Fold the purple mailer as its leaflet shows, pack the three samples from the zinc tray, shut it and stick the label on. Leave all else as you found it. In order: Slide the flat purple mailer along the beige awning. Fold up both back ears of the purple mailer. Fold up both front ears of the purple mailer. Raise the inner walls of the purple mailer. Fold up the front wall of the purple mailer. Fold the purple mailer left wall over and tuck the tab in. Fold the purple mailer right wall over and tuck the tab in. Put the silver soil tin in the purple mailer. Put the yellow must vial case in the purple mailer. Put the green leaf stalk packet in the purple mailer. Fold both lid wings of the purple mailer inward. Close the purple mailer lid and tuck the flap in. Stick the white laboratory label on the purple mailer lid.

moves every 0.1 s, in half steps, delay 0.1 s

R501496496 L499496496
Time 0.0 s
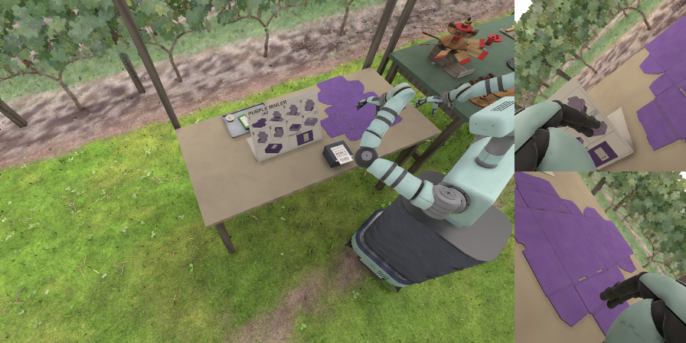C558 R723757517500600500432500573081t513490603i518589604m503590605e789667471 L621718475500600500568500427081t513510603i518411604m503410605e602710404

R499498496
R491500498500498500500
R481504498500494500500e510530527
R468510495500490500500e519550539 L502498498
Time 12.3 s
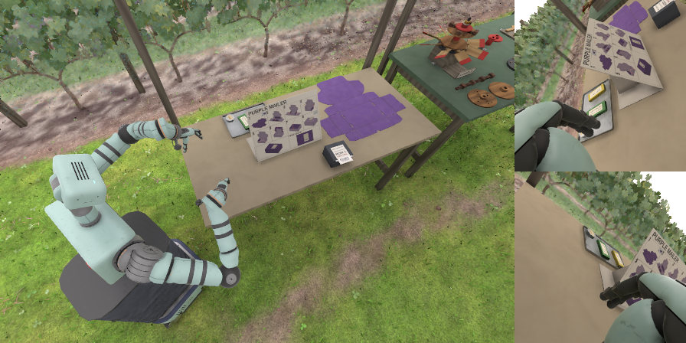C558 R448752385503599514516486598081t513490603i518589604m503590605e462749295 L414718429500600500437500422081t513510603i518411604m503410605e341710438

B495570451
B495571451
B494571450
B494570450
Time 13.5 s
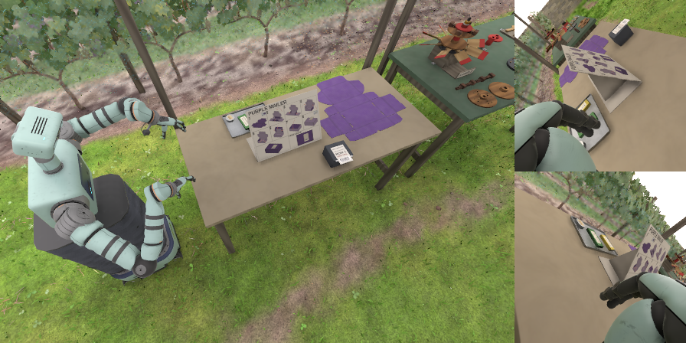C558 R403752391508599511554486583081t513490603i518589604m503590605e378750303 L390718445500600500411500455081t513510603i518411604m503410605e327710482

B497532477
B497525482
B498518487
B499511492
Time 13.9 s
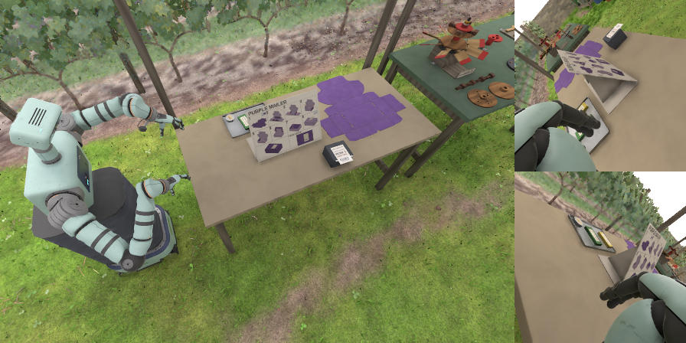C558 R396752393509599511560486579081t513490603i518589604m503590605e364750308 L387718449500600500408500461081t513510603i518411604m503410605e326710490

B499505497
B499503498
B498506496
B496510494
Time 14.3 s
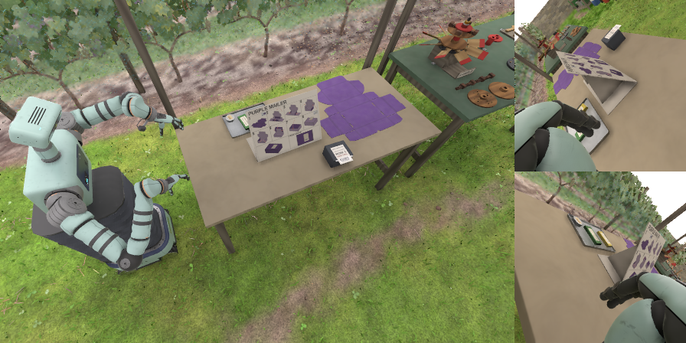C558 R395752393509599511561486578081t513490603i518589604m503590605e361750309 L387718448500600500408500462081t513510603i518411604m503410605e326710492

B494514491
B493519488
B492523486
B491526483
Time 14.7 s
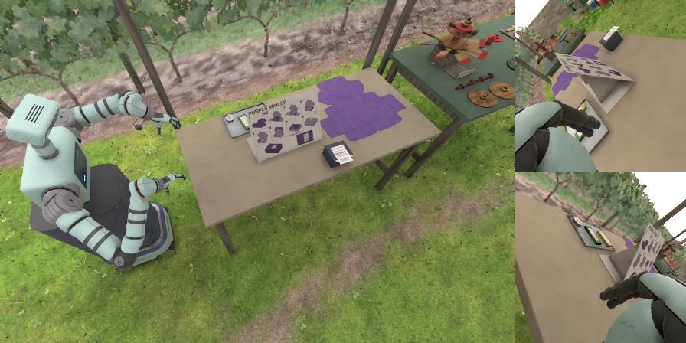C558 R390752395509599511563486576081t513490603i518589604m503590605e355749311 L383718450500600500406500465081t513510603i518411604m503410605e324710495

B490530481
B488534479
B487537476
B486541474
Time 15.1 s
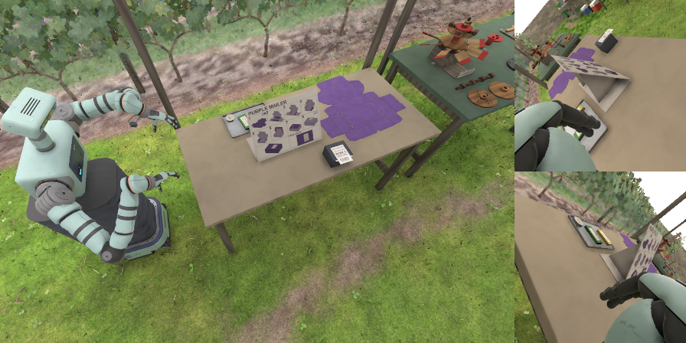C558 R381752398510599510568486572081t513490603i518589604m503590605e341749316 L377718453500600500404500470081t513510603i518411604m503410605e321710502

B485545472
B483548470
B483551468
B482553466
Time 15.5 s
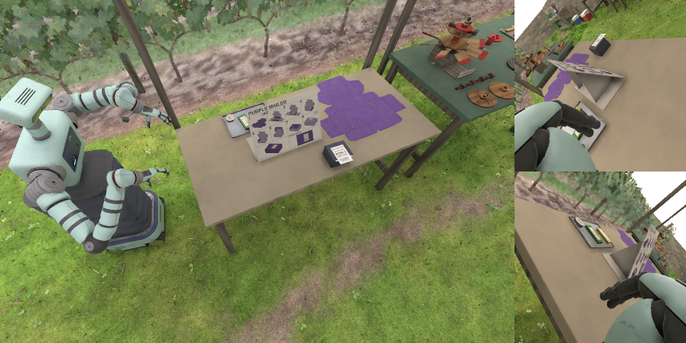C558 R366752403511599509574486566081t513490603i518589604m503590605e321749325 L368718459500600500402500479081t513510603i518411604m503410605e317710512

B481556464
B480558463
B480561462
B479563461
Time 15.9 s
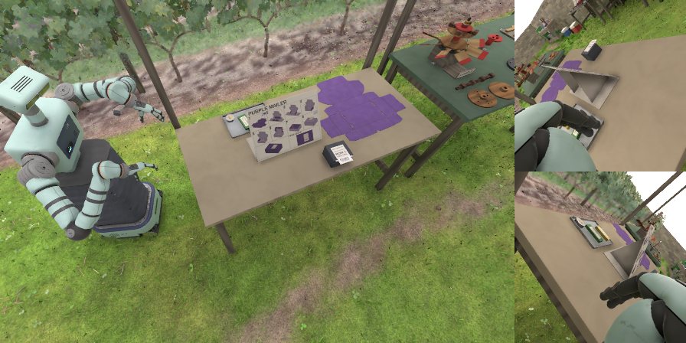C558 R350752411512599508581486557081t513490603i518589604m503590605e296750339 L358718467500600500401500490081t513510603i518411604m503410605e313710525

B479565459
B479566458
B478568457
B477569457
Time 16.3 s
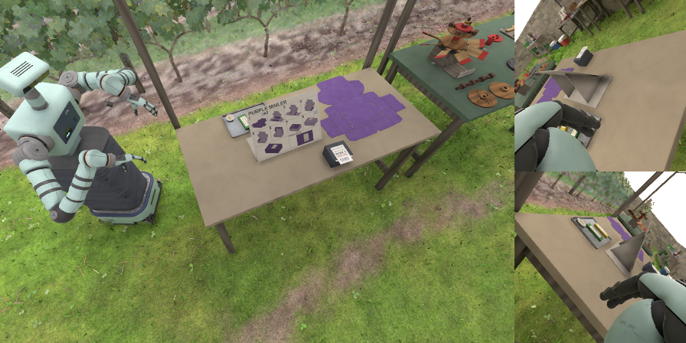C558 R333752424513599506587486547081t513490603i518589604m503590605e271750358 L347718478500600500400500503081t513510603i518411604m503410605e310710540

B477570456
B477570456
B477571456
B477571455
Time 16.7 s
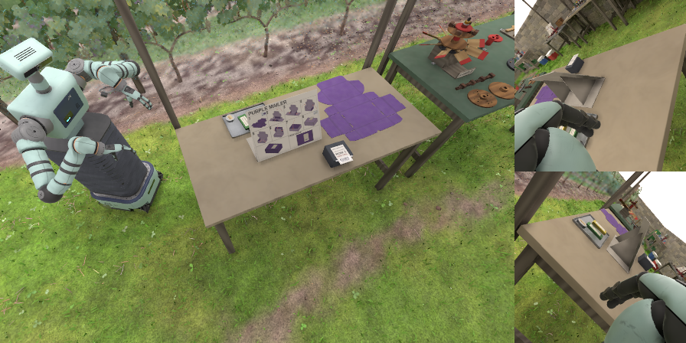C558 R316752439513599505593486535081t513490603i518589604m503590605e245750382 L337718491500600500401500516081t513510603i518411604m503410605e309710557

B477570455
B477570456
B477570456
B478570456
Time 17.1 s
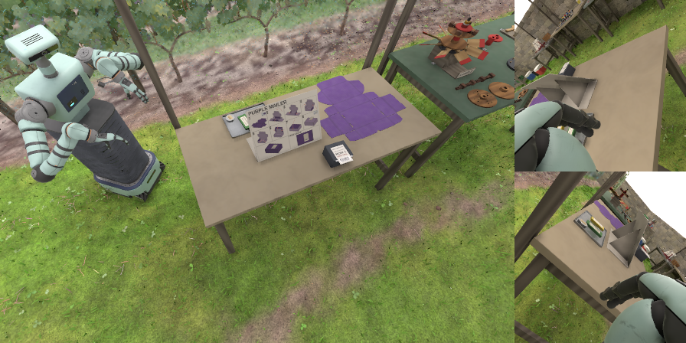C558 R301752456514599503597486521081t513490603i518589604m503590605e223750410 L329718505500600500404500530081t513510603i518411604m503410605e311710575

B478568457
B478566458
B478565459
B479563461
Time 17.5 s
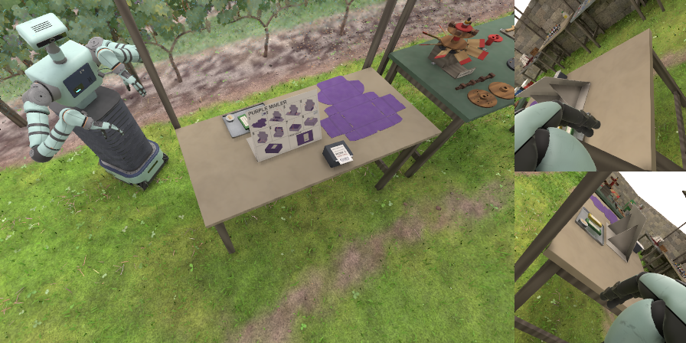C558 R289752475514599501599486509081t513490603i518589604m503590605e206750439 L324718519500600500409500542081t513510603i518411604m503410605e314710591

B480562462
B481559463
B481557464
B482554466
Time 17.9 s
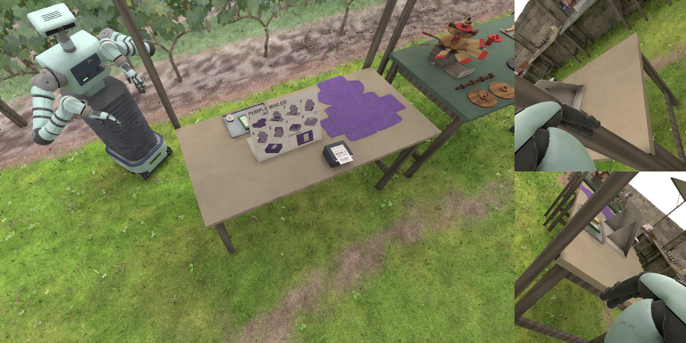C558 R281752493514599499599486497081t513490603i518589604m503590605e194750468 L321718533500600500415500552081t513510603i518411604m503410605e320710605

B483551467
B484548469
B484545472
B485542474
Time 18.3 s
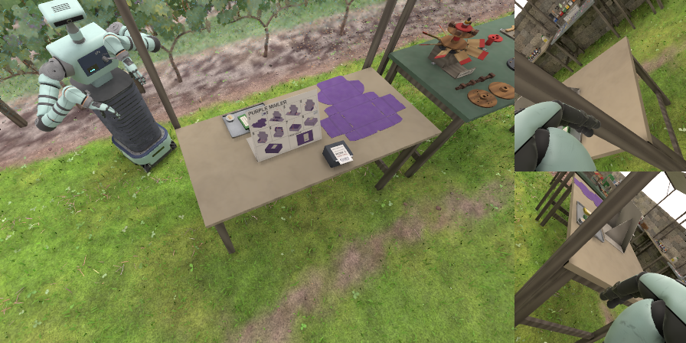C558 R275752509514599498598486487081t513490603i518589604m503590605e186750493 L319718544500600500420500560081t513510603i518411604m503410605e325710617

B487538476
B488534478
B489531480
B491527483
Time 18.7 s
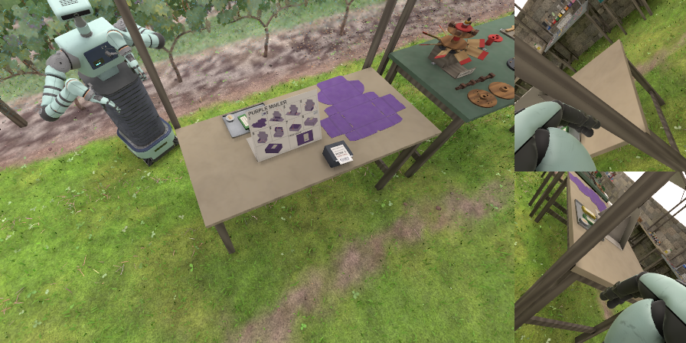C558 R273752520514599497597486480081t513490603i518589604m503590605e182750512 L318718553500600500425500566081t513510603i518411604m503410605e330710625

B492523485
B493519488
B495515490
B496511493
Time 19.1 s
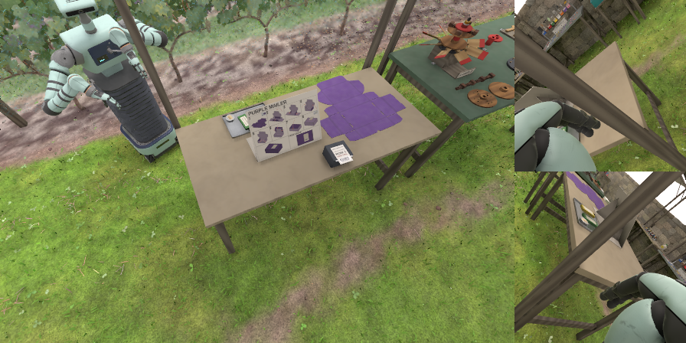C558 R271752527514599496596486476081t513490603i518589604m503590605e180750524 L318718558500600500428500569081t513510603i518411604m503410605e334710630

B497507496
B499503498
B501503499
B502507498
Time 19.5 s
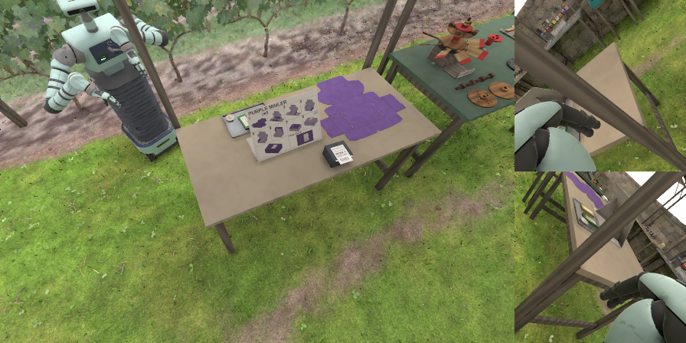C558 R271752529514599496596486475081t513490603i518589604m503590605e180750527 L318718559500600500429500570081t513510603i518411604m503410605e335710631

B503512497
B505517496
B506522494
B508527493
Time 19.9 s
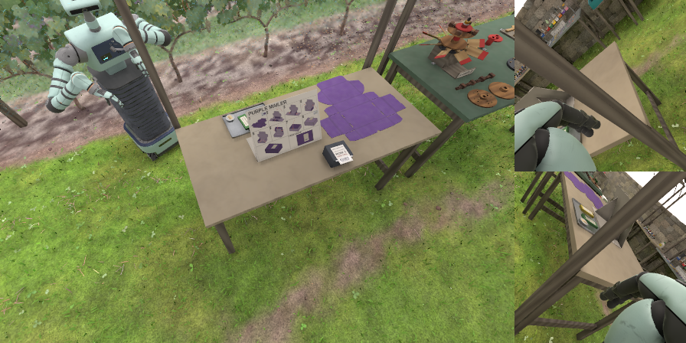C558 R275752532514599496595486474081t513490603i518589604m503590605e184749530 L323718561500600500429500571081t513510603i518411604m503410605e339710633

B509531492
B510536490
B512541489
B513545488
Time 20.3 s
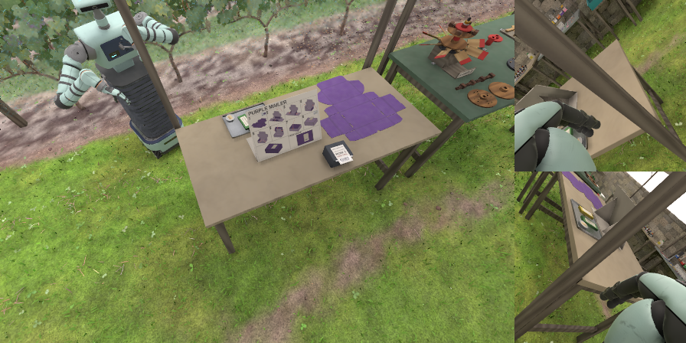C558 R284752537514599496595486471081t513490603i518589604m503590605e193750538 L333718565500600500431500573081t513510603i518411604m503410605e351710637

B514548488
B515552487
B517555485
B518558484
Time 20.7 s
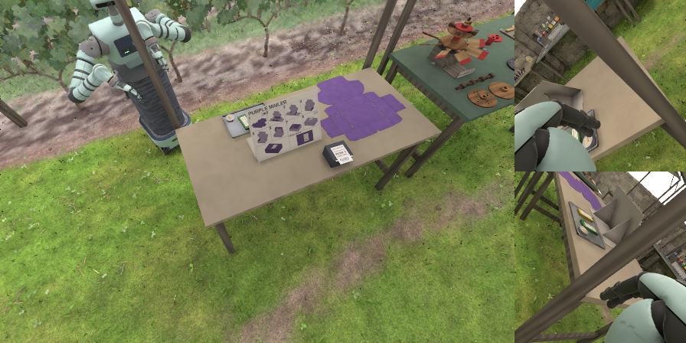C558 R300752546513599495594486468081t513490603i518589604m503590605e208749550 L350718572500600500434500575081t513510603i518411604m503410605e369710642

B518561484
B518564484
B519566483
B520567482
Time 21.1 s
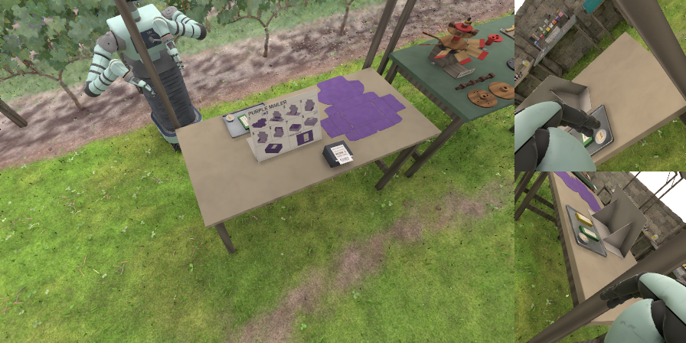C558 R320752555513599495592486463081t513490603i518589604m503590605e227750564 L371718579500600500438500578081t513510603i518411604m503410605e393710648

B521568482
B521570481
B521571481
B521571482
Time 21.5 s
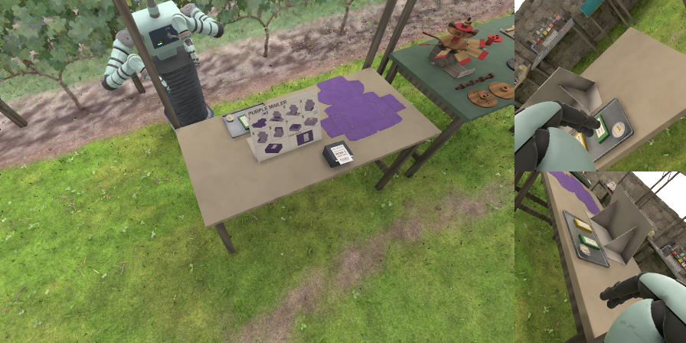C558 R342752565513599494590486458081t513490603i518589604m503590605e250750578 L394718585500600500443500582081t513510603i518411604m503410605e420710653

B521570482
B521570481
B521569482
B520567482
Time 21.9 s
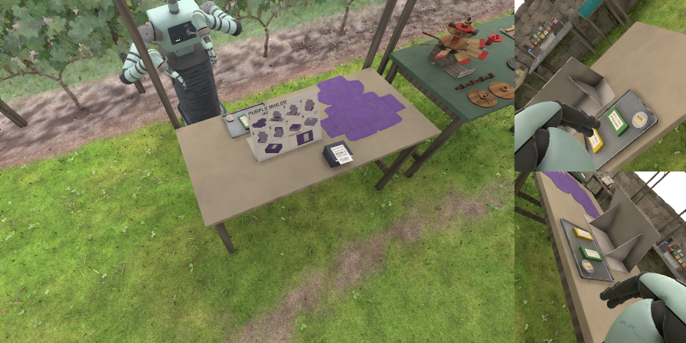C558 R365752573512599493587486453081t513490603i518589604m503590605e274750592 L419718591500600500447500585081t513510603i518411604m503410605e449710657

B520565483
B519564483
B518562484
B517559484
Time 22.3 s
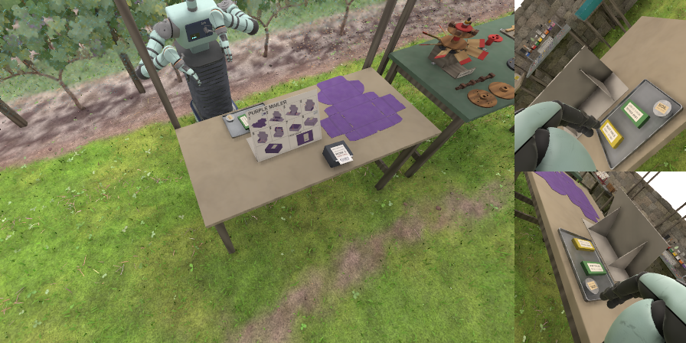C558 R388752580512599492584486448081t513490603i518589604m503590605e297750603 L442718594500600500452500588081t513510603i518411604m503410605e475710659

B517557485
B516553486
B515549487
B513545488
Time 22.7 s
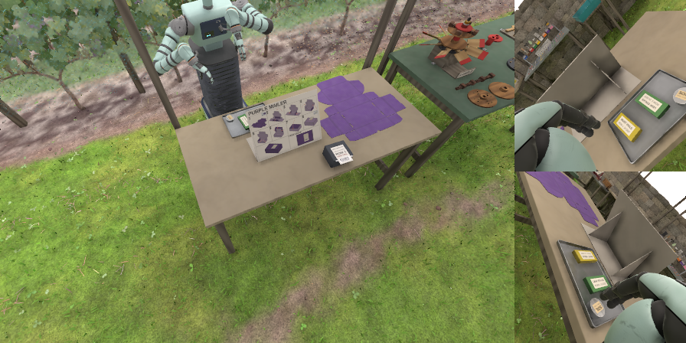C558 R407752585511599492582486444081t513490603i518589604m503590605e318750612 L462718597500600500456500590081t513510603i518411604m503410605e498710660

B512542489
B511538490
B509533491
B508528493
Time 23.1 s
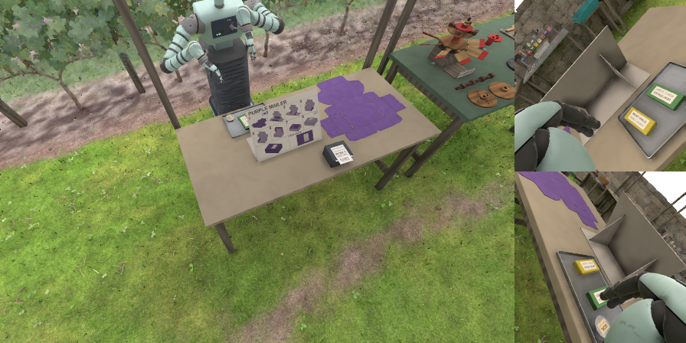C558 R421752588511599491580486442081t513490603i518589604m503590605e334749618 L476718598500600500459500591081t513510603i518411604m503410605e516710659

B507523494
B505518495
B504513496
B502508498
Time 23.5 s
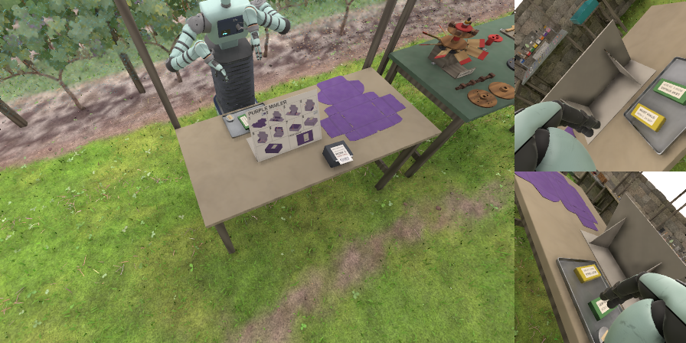C558 R428752589511599491579486440081t513490603i518589604m503590605e342749622 L483718598500600500461500592081t513510603i518411604m503410605e525710659

B501504499
B502505499
B505512499
B508520498
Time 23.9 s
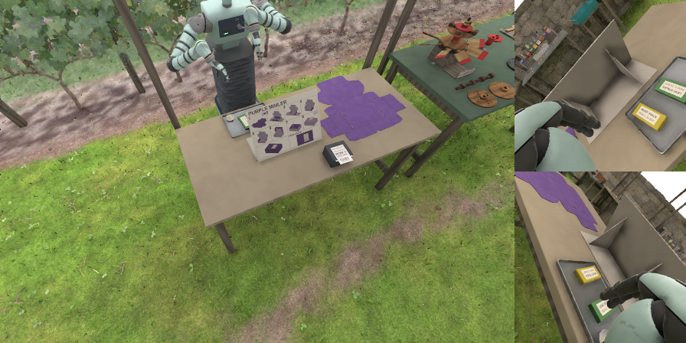C558 R429752589511599491579486440081t513490603i518589604m503590605e345749622 L484717598501600500461500592081t513510603i518411604m503410605e528710659

B512529496
B515537495
B518544494
B520549494
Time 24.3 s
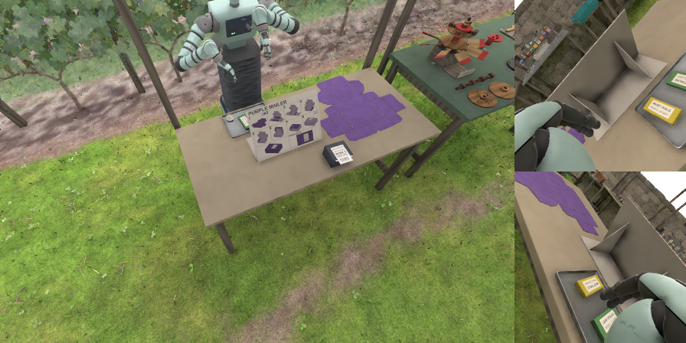C558 R444752589511599491578486439081t513490603i518589604m503590605e358749623 L499718598500600500462500593081t513510603i518411604m503410605e541711658

B523554493
B524557493
B525561492
B526563492
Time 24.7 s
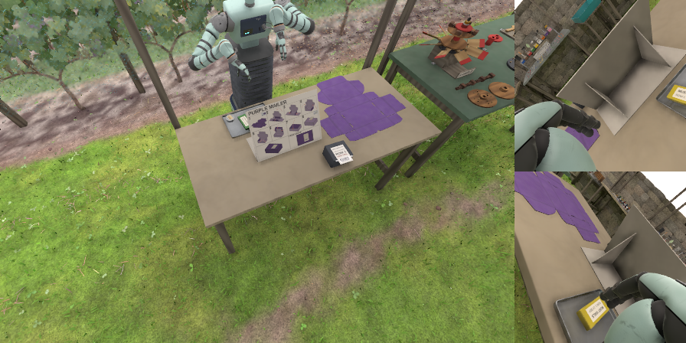C558 R467752589511599491577486437081t513490603i518589604m503590605e380750625 L522718596500600500464500593081t513510603i518411604m503410605e564710656

B527564492
B526562492
B525561492
B524558493
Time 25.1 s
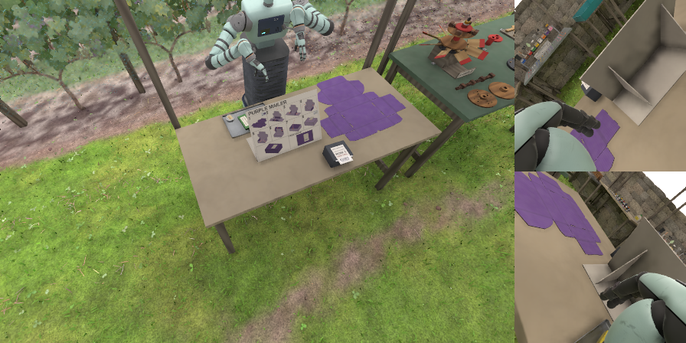C558 R494752588510599491575486435081t513490603i518589604m503590605e408750626 L550718594500600500466500594081t513510603i518411604m503410605e593710652

B523554493
B520548493
B517542494
B515535496
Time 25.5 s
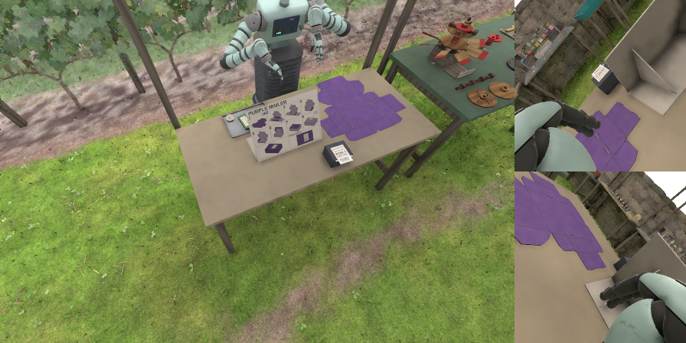C558 R516752587510599490574486434081t513490603i518589604m503590605e432750627 L572718591500600500468500595081t513510603i518411604m503410605e617710649

B512528497
B508520498
B504511498
hold
